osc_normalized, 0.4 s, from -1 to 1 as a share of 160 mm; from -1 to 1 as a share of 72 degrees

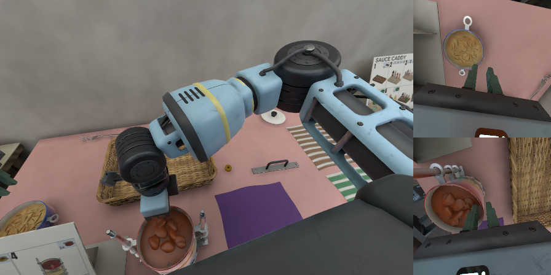R 349 26 949, -2 0 -100, 100 -10 -2, 18. L 543 439 947, 0 1 -100, 99 -16 0, 21. Base. Head -18 46. Camera 163 -25 1368, 66 -22 -72, -31 -95 0

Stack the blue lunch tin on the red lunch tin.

[0.019, -0.005, 0.240, 0.000, 0.000, 0.000, 0.67, 0.000, 0.000, 0.000, 0.000, 0.000, 0.000, 0.61, 0.000, 0.000, 0.000, 0.000, 0.000]
